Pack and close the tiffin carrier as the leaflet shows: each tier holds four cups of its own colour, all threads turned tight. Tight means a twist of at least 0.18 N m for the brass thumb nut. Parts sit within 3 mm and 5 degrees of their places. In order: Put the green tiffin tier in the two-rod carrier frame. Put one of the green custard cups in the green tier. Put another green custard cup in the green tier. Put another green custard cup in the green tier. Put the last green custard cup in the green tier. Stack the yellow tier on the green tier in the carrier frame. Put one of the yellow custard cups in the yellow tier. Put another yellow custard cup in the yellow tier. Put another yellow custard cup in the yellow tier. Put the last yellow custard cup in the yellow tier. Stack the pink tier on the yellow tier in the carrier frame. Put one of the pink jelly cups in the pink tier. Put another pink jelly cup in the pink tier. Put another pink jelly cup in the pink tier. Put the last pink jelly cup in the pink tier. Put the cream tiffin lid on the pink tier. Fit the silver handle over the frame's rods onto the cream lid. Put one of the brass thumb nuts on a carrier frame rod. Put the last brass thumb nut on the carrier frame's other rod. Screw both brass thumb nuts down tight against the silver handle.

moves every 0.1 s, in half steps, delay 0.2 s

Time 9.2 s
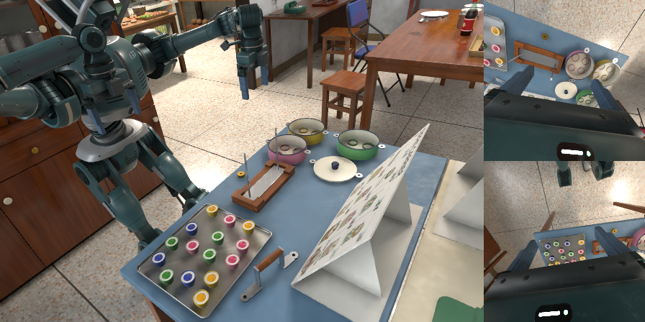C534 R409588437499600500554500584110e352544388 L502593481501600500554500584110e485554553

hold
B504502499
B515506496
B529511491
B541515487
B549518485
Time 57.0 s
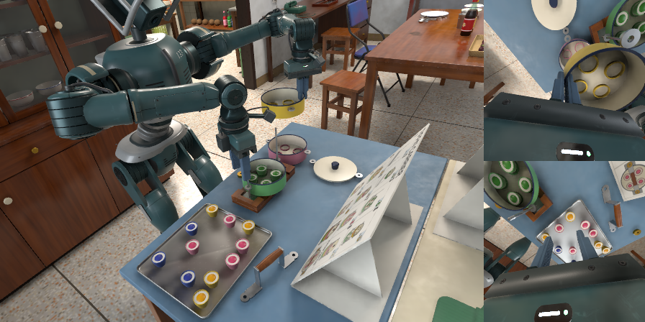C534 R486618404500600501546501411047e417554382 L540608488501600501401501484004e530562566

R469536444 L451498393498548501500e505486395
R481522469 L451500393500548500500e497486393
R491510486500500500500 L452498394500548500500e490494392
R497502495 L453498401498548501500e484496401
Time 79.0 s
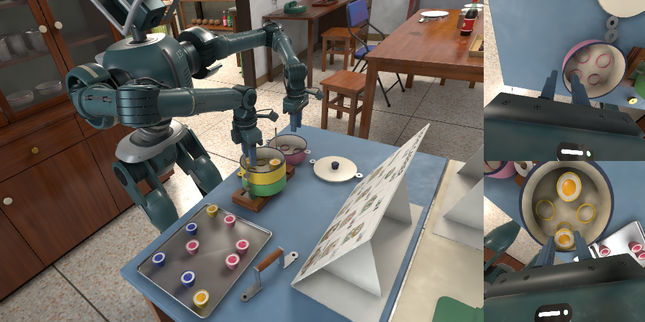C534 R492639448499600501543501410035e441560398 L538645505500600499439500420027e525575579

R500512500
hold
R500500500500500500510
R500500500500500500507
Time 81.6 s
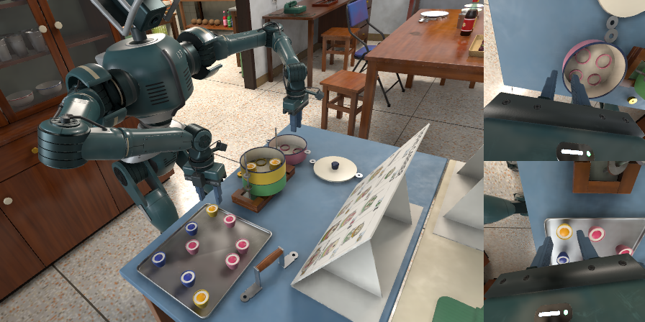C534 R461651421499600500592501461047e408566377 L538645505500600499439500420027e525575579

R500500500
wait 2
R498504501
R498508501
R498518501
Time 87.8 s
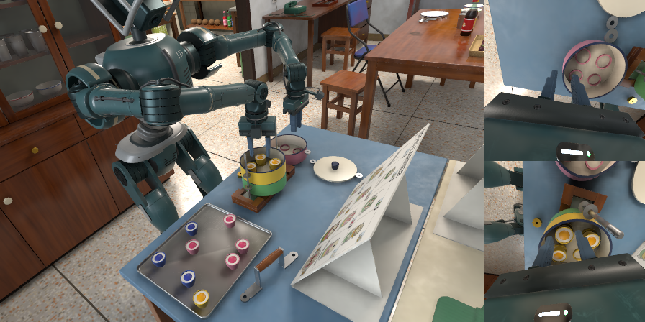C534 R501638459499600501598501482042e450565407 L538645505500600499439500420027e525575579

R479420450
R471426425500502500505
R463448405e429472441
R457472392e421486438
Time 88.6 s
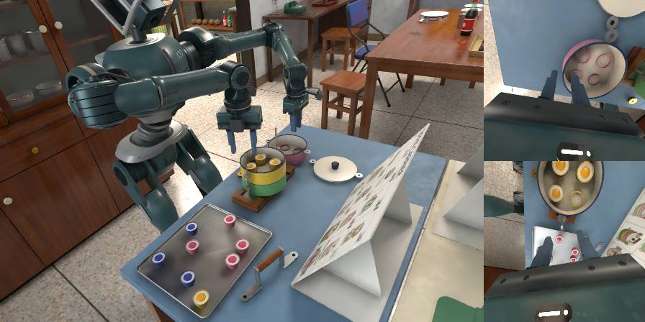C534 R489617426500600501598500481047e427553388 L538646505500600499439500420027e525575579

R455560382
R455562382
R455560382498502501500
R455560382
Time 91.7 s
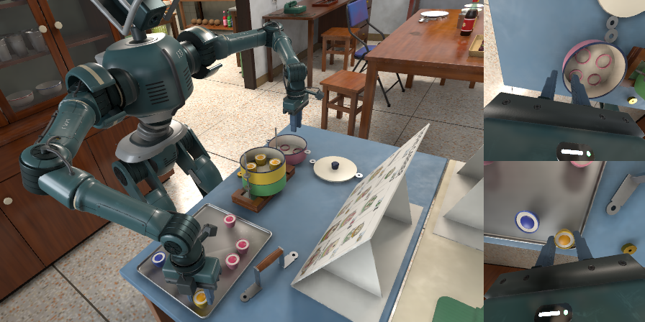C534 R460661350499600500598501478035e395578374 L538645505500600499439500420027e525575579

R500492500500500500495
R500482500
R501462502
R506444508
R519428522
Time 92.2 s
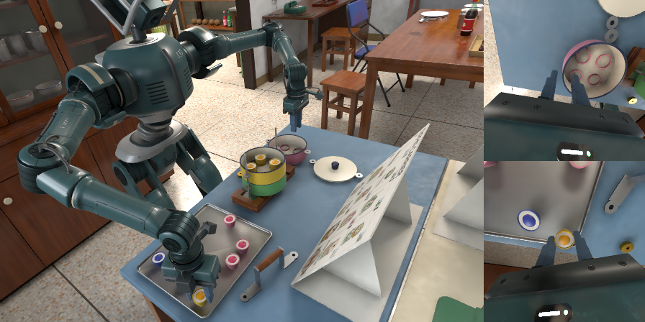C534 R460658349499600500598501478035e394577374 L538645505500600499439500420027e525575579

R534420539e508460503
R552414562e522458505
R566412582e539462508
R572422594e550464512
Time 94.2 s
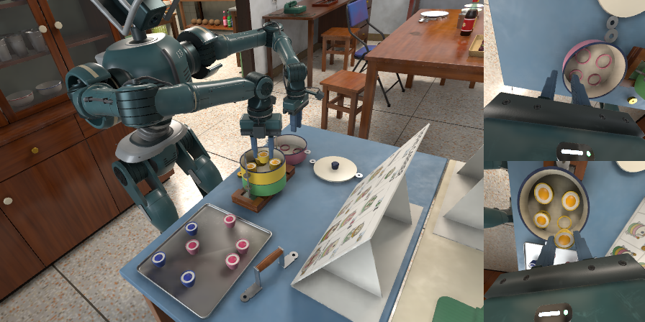C534 R503628439499600500598501481035e442560398 L538645505500600499439500420027e525575579

hold
R500500500
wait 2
R500502500 L502504499500502500500
R500508500500498500500 L502508499502502499500
R499520498 L502518499
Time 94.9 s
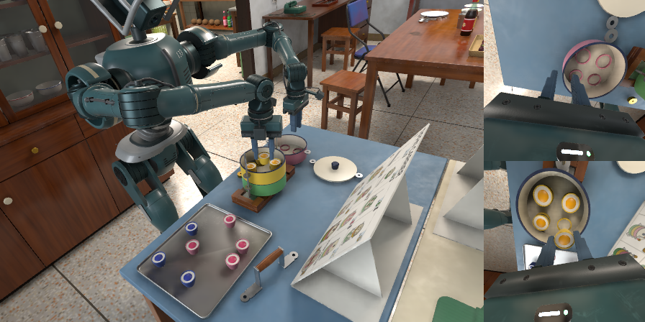C534 R503630440499600500598501481035e442561398 L538645505500600499439500420027e525575579

R499530498 L503526501
R500538500502500499500 L503534501
R501544502 L500540500
R500542500 L498538501
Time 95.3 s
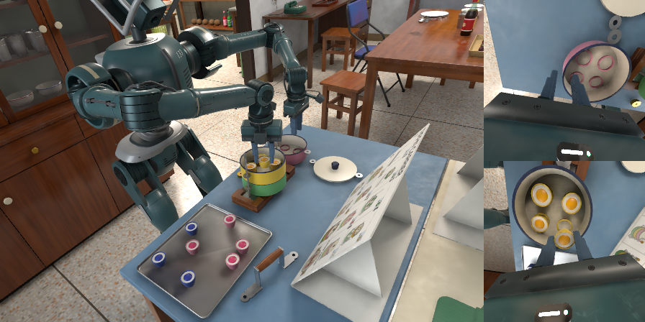C534 R503634439499600500598501482035e442563398 L538649505500600500439501421027e525576578

R500534500 L500530500
R499522498 L500520500
R500512500 L500510500
R500504500
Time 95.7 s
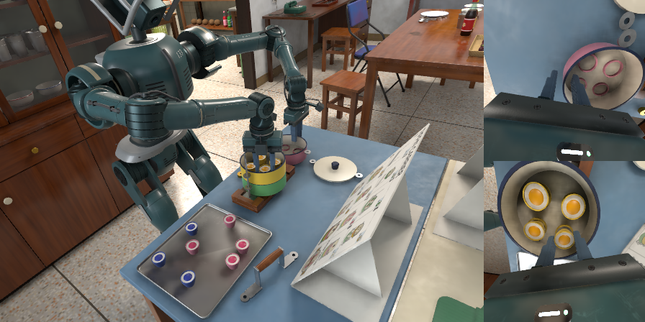C534 R503642440499600501598501482035e443568398 L538657505500600500439500421027e526578576

R500500500500500500510 L500500500499500498473
R500500500500500500507
hold
hold
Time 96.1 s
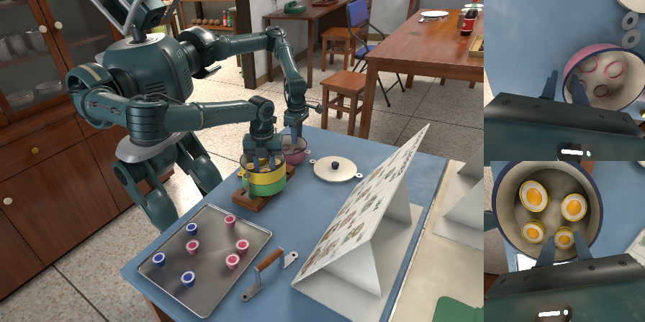C534 R503644440499600501598501482039e443569398 L538658505501600500439501421021e526579576

hold
hold
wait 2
R500486500e502482504 L500488500
R500470500e498478501 L500470500
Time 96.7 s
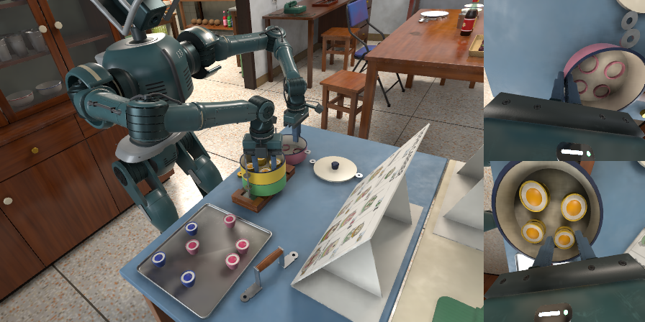C534 R503644440499600501598501482042e443569398 L538658505501600500439500421004e526579576

R500442500e492472497 L500440500e493476508
R499418498e490458498 L499414498
R496398491 L499396498
R491394477500500500505 L499388498501500502500
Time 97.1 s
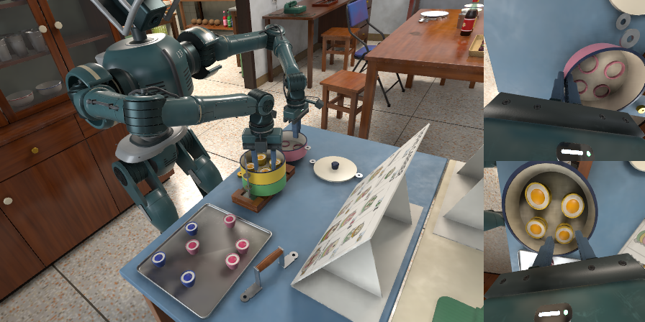C534 R504637440500600501598501482042e443564398 L538652505502600500439501421004e525576578

R482408453 L498384496501502502500
R474434432 L496384491501506502500
R462474416500502500500 L491394471500518500500
R452512408 L484408448500534500500e521464450
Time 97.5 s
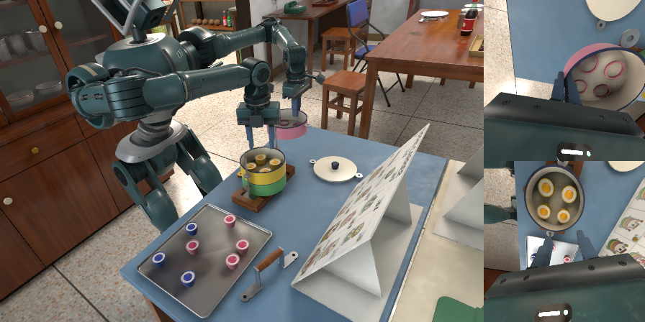C534 R502615434500600501598500482047e437554395 L538627505501600500438501421004e524570580

R442544406 L478436426500548500500e524460431
R435564411498502501500 L473462411498556501500
R426578420 L469482404498562501500
R421582427500502500500e416536463 L468492400498566501500
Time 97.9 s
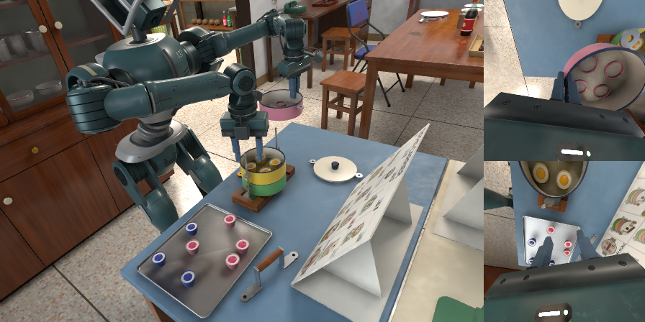C534 R492616414500600501598500481047e422555384 L535608495502600501421502439004e528562570

R411584434e410534470 L468498400498566501500
R406584443e409536477 L468500400498564501500
R404578453500502500500e411532485 L468498400498564501500
R407568463e414528492 L468500400498566501500
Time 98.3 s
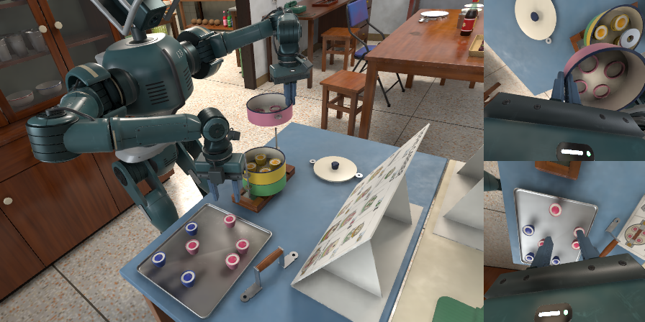C534 R474634398500600501598500480047e403563376 L528605473501600500401501484004e533559548

R424552474 L468504400498566501500
R443538483 L470508406498562501500
R466522490 L475510424498552501500
R485510496 L481510442499538498500
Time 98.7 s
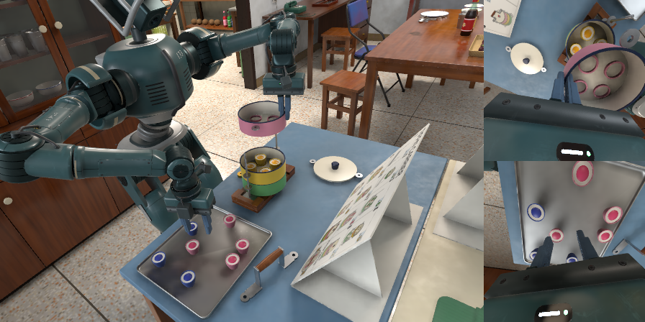C534 R455649389501600501598500479047e384570373 L520606451501600500406501533004e531559526

L490508465499524498500
L496506482498512501500
R500500500
L500498500501500502500
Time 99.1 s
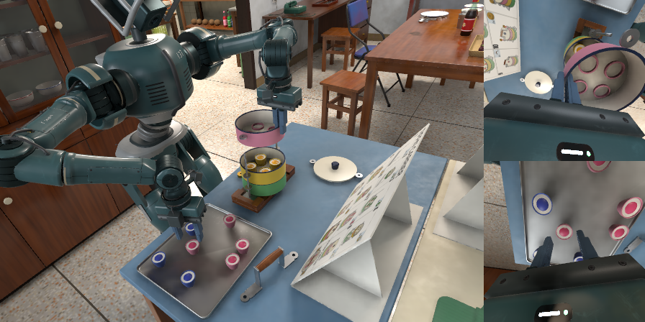C534 R450652388501600501598500479047e380571374 L516608437501600499420501560004e527560513

hold
hold
hold
L498504501
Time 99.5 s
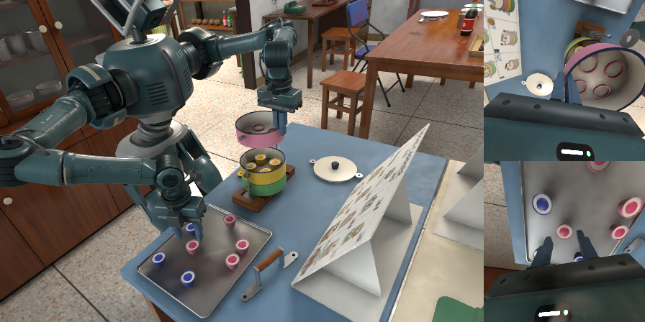C534 R450652388500600501598500479047e380571374 L516608437501600499421501562004e527561512

L498510501503500501500
L499524503
L498534501
L498540501501500502500
L498538501
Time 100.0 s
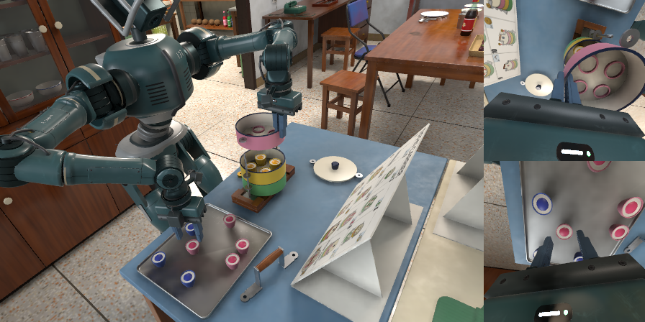C534 R450652388500600501598500479047e380571374 L516611437500600500421500562004e527562512

L501528502
L501516502
hold
hold
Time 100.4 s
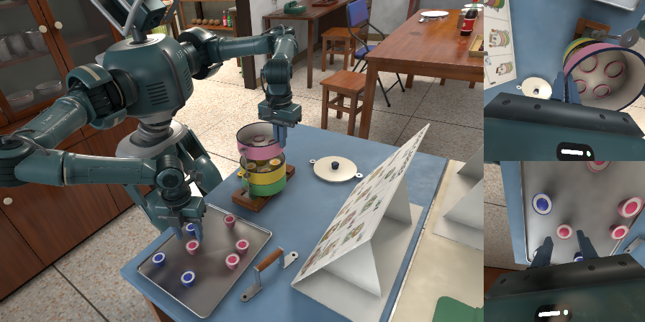C534 R450652388500600501598500479047e380571374 L516619437500600500421500562004e528566512

hold
L500500500
L500504500
L500508500
L498510501
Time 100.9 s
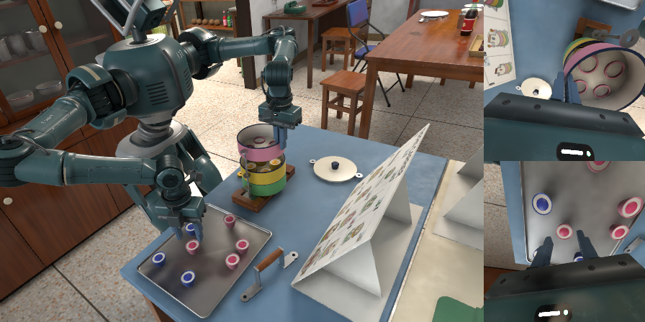C534 R450652388500600501598500479047e380571374 L516620437500600500421500562004e528566512

L498510501
L500510500
L500508500
L500508500
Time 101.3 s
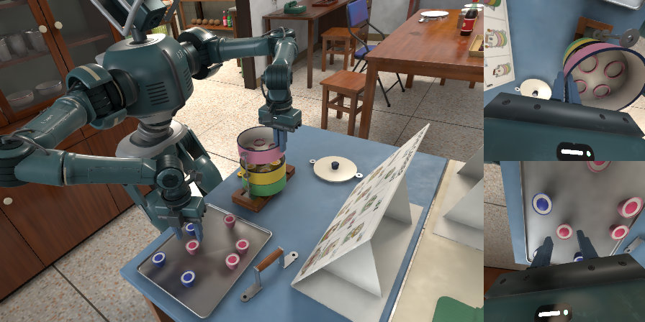C534 R450652388500600501598500479047e380571374 L516623437500600500421500562004e528567512

L500508500
L500510500
L500510500
L498508501
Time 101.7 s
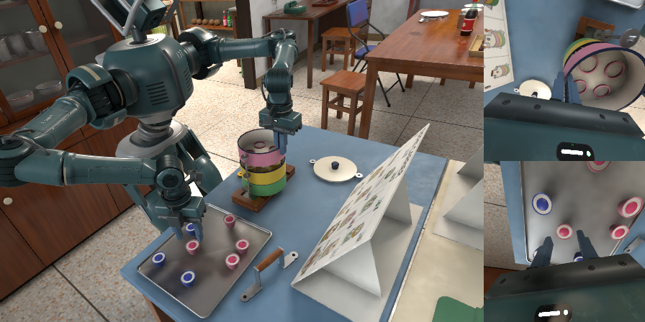C534 R450652388500600501598500479047e380571374 L516625437500600500421500562004e528569512

L498506501
hold
hold
hold
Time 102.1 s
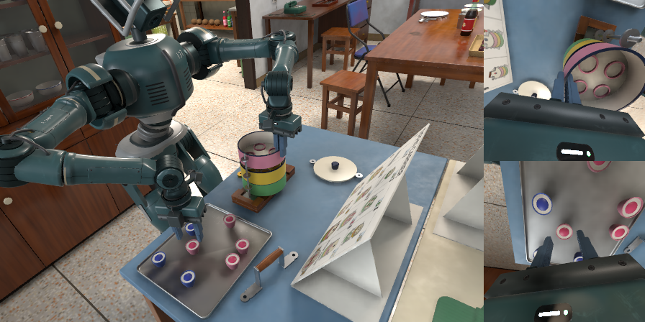C534 R450652388500600501598500479047e380571374 L515627437500600500421500562004e528570512

R499504498499502503500 L500502500
R497508499 L500506500
R498518501 L500512500
R500528500 L498514501
R500532500 L498512501
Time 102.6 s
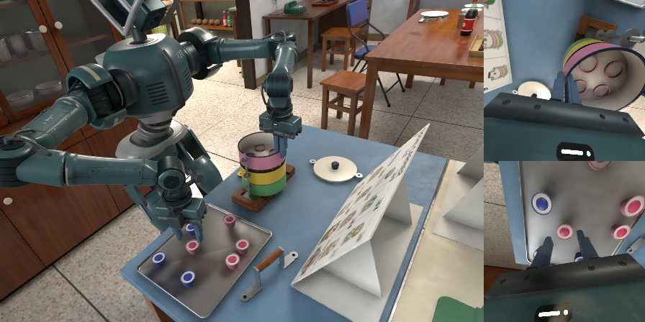C534 R450653387499600500598501478047e381571374 L516628437500600500421500562004e528570512

R500530500 L500506500
R500522500
R500512500500500500484 L500500500500500500518
R500504500
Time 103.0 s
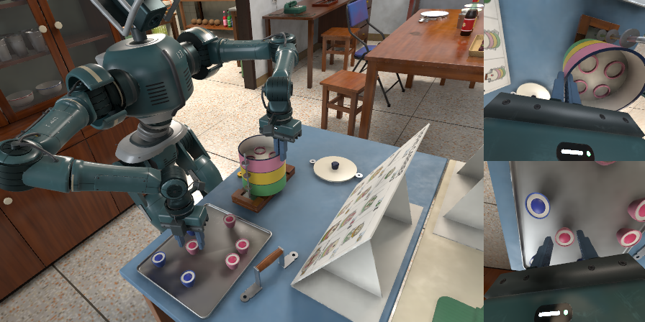C534 R450660387499600500598501478047e382574373 L516630437500600500421500562004e528571512

hold
hold
hold
R500500500500500500495
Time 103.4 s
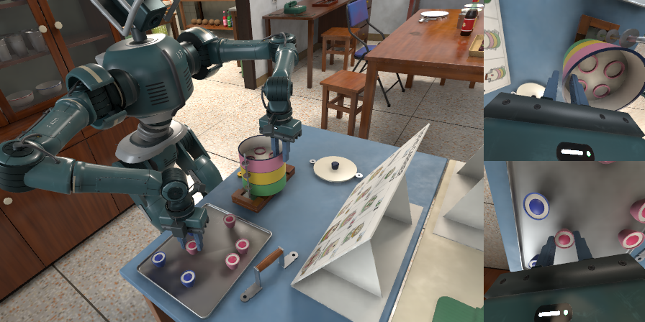C534 R450661387499600500598501478035e383575373 L515630437500600500421500562022e528571512

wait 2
R500494500 L501488502e500488500
R500484500 L505472506e502476508
R501466502 L516456519502500499500e504472513
R504448505 L529450533505500497500
R515428513 L547456548506500495500
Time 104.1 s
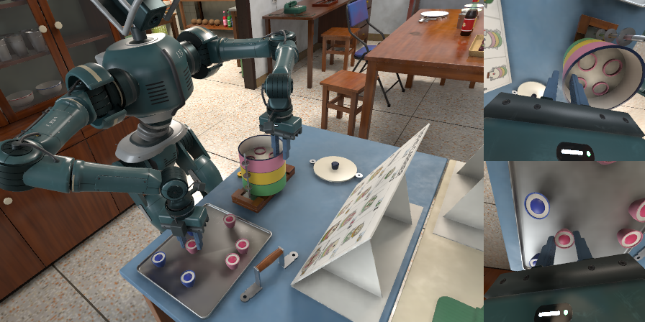C534 R450659387499600500598501478035e383574373 L516627437500600500421500562022e529569512

R525418525 L565474562508500494522
R541410540 L577488569508500494500
R556406553500498500500e557458504 L585496570509500491500
R568404563e575452508 L590502568509500491500
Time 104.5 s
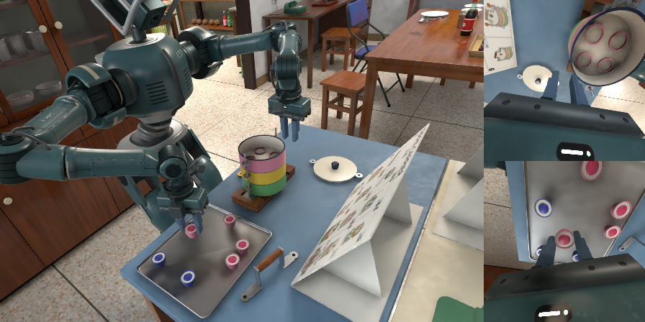C534 R453645390499600500598501478035e383569374 L526618448503600505421500562024e531564521

R572406567e583448516 L595508563510498493500
R574414571503498501500e586452523 L598514557510498493500
R577424572e590458530 L598522553509500491500
R577442574500498500500e591464536 L595528546509500491500
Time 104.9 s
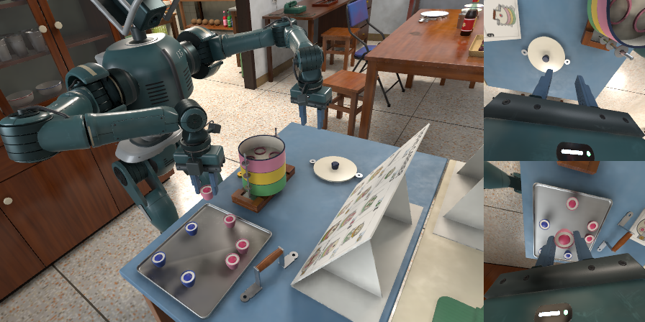C534 R467624404499600500598501479035e398559376 L546619462509599511421500561044e533564532

R577462574 L591530538510500493500
R577484572 L573526527506500495500
R575500568501498497500 L552518517504500494500
R569516565 L530510508
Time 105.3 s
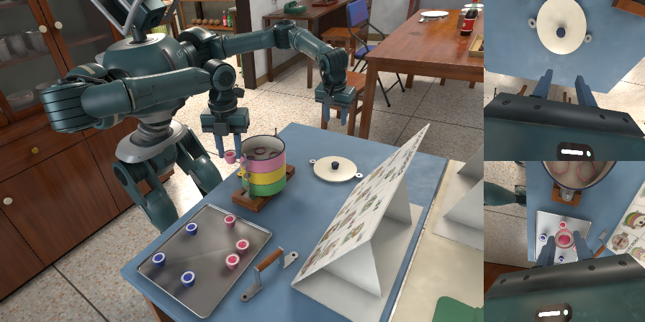C534 R483610420498600500598502480035e418551384 L567624473514597518421500561044e534566534

R561530557 L514504502
R548534544 L504502500
R533530528500498500500
R519518516
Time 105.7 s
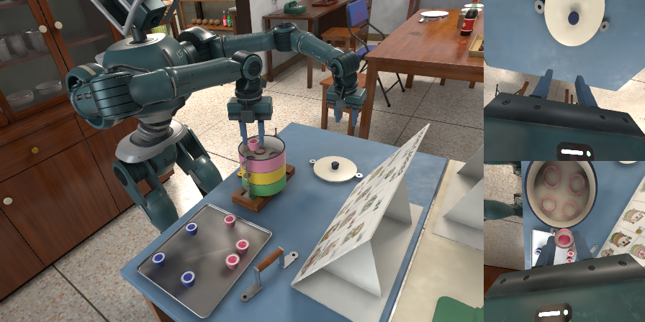C534 R498613435499600501598501481035e435552394 L575627476516597520421501561044e534568533

R508510507
hold
hold
hold
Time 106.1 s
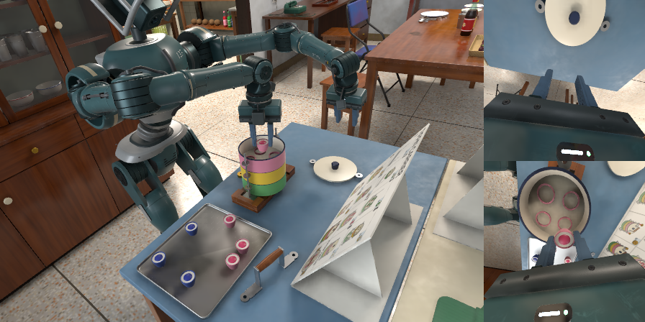C534 R503618439499600500598501482035e441555399 L575627476516597520421501561044e534568533

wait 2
R500502500
R502508499499500498500
R502520499
R500530500
R498540501e504512500
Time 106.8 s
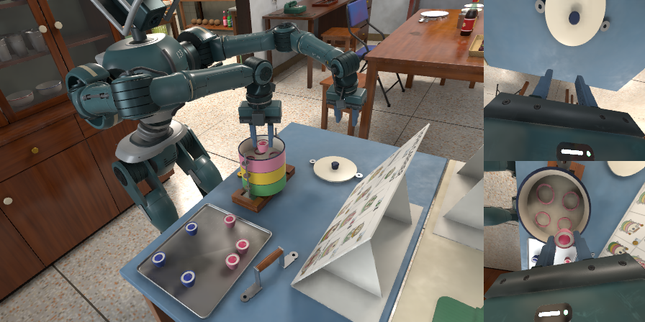C534 R503619439499600500598501482035e441555398 L575627476517597520421501561044e534568533

R500544500
R500540500
R500534500
R500522500
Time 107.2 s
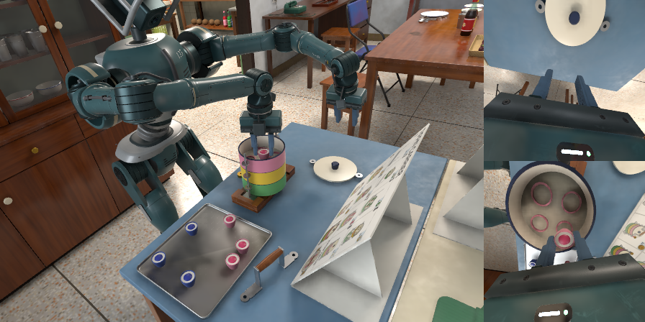C534 R503627439499600500598501482035e442558398 L575627476517597520421501561044e534568533

R500512500
R500506500
R500502500500500500510
R500500500500500500507
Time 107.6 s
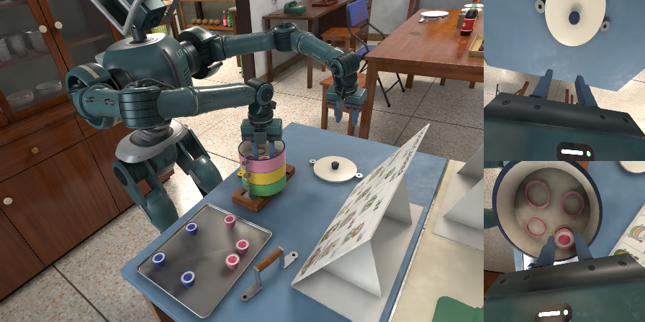C534 R503632439500600500598500482035e442561398 L575627476517597520421501561044e534568533

hold
hold
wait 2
R500486500
R500470500
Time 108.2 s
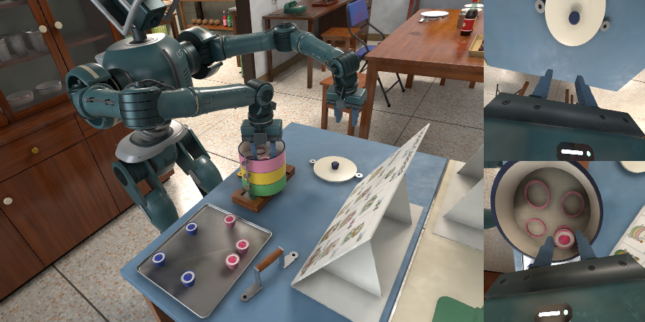C534 R503633439500600500598500482042e442561398 L575627476517597520421501561044e534568533

R500454500
R500446500
R499454494
R498470481
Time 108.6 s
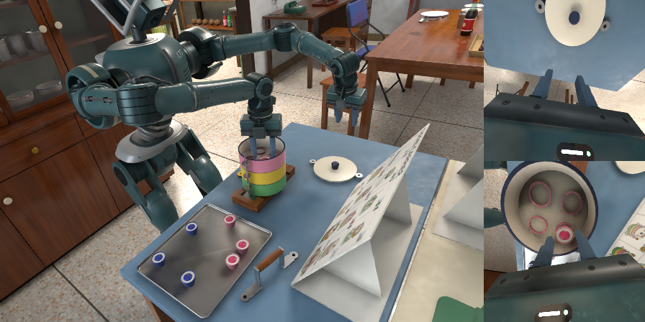C534 R503627439500600500598500482042e441559398 L575627476517597520421501561044e534568533

R496486460500502500500
R493500439500502500505
R486516420
R479530410500502500500
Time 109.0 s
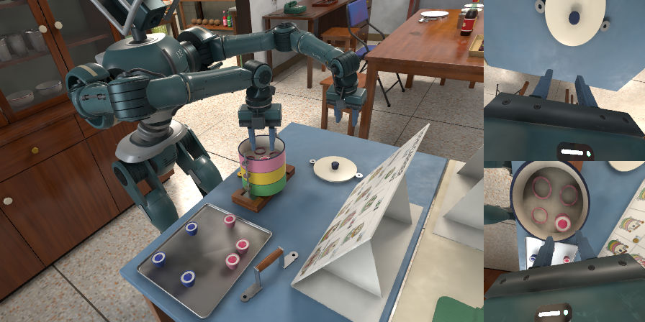C534 R503619435500600500598500482042e439555396 L575627476516597520421501561044e534568533

R474548404
R469564402500502500500e453528462
R462576403
R457578405500502500500
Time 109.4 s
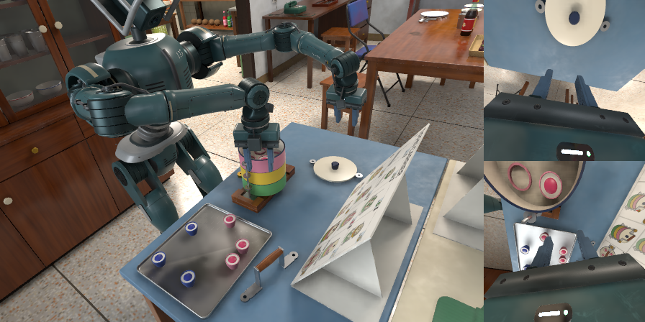C534 R499626415500600500598500480047e430560388 L575627476517597520421501561044e534568533

R455576415
R456568426
R463554442498502501500
R472538460
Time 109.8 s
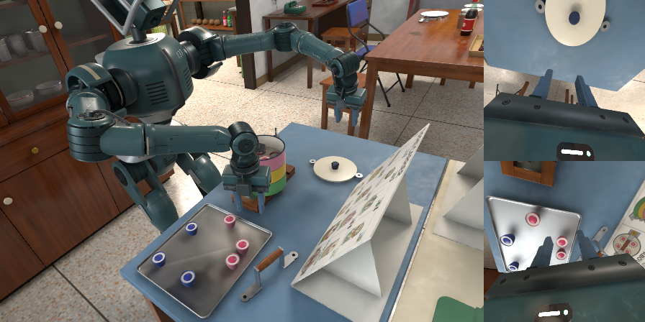C534 R490643395500600501598500479047e419568381 L575627475517597520421501561044e534568533

R483522479
R492510488
hold
hold
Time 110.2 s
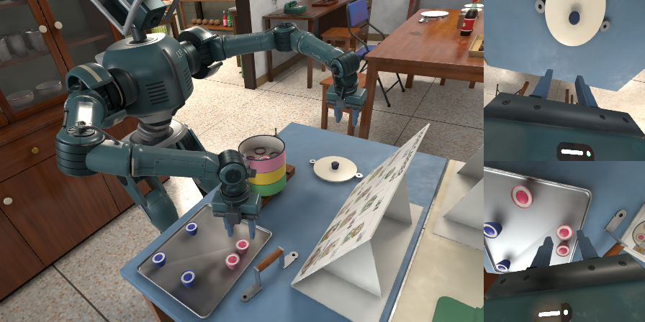C534 R484652386500600500598501478047e413572378 L575627476516597520421501561044e534568533

hold
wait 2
R500504500
R498510501502500499500
R499520503
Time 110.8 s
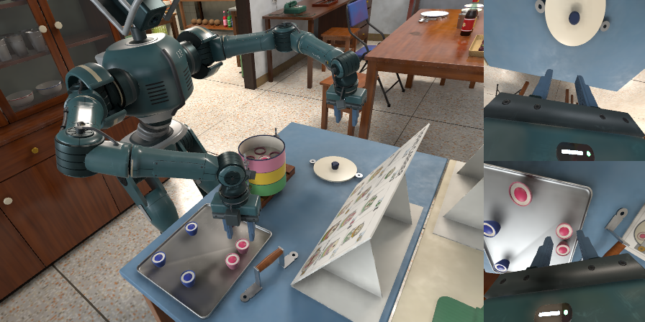C534 R484652385500600500598500478047e413573378 L575627476517597520421501561044e534568533

R501528502
R500532500
R500530500
R500522500
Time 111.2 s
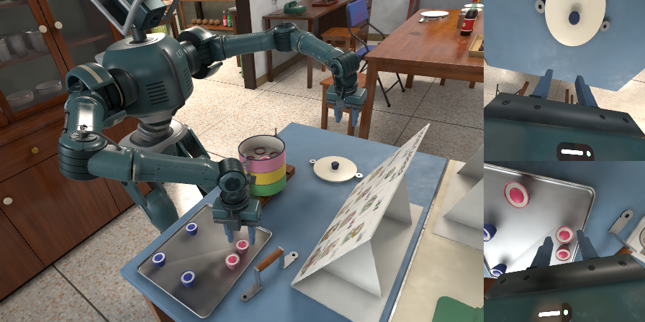C534 R484657385500600501598500478047e413575378 L575627476517597520421501561044e534568533

R500512500500500500484
R500506500
hold
hold
